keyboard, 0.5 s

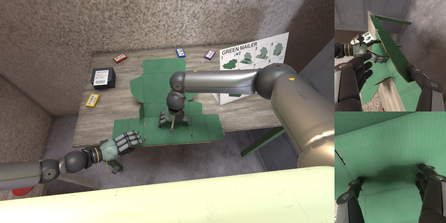R 33 721 376, -1 100 8, -100 -1 9, 121, tips 0 -71 144, 23 70 146, 0 68 147, -23 68 147. L -147 666 241, 78 44 44, -39 90 -21, 83, tips 0 51 145, 23 -50 147, 0 -50 147, -23 -50 147. Base. Head -6 58. Camera 1540, 0 85 53, 100 0 0

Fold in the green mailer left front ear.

R> x15 thumb 0 2 2 index 0 -1 0 L> d46 r13 w53 k1 e17 l1
